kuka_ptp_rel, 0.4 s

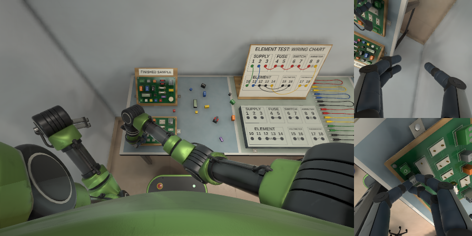R joints -52 21 67 30 -97 84, 358 184 -3, 10 -15 -98, 87 -47 16, 0, tips 0 -9 144, 12 12 146, -12 -5 141. L joints 34 -13 141 -25 -100 -105, 354 419 198, 42 -3 -91, -33 93 -18, 48, tips 0 33 145, 12 -32 147, -12 -32 147. Torso joints 668. Base. Head 0 65. Camera 91 1 851, 42 0 -91, 0 -100 0

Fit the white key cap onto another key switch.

R: PTP_REL {A1 0.07, A2 0.30, A3 -1.22, A4 -0.04, A5 0.75, A6 -0.52}
R: SET_thumb({thumb_x 0.0, thumb_y 3.7, thumb_z -4.2})
R: SET_index({index_x 0.0, index_y 5.5, index_z 6.8})
L: PTP_REL {A1 -0.03, A2 0.09, A3 -0.06, A4 -0.02, A5 -0.06, A6 -0.01}
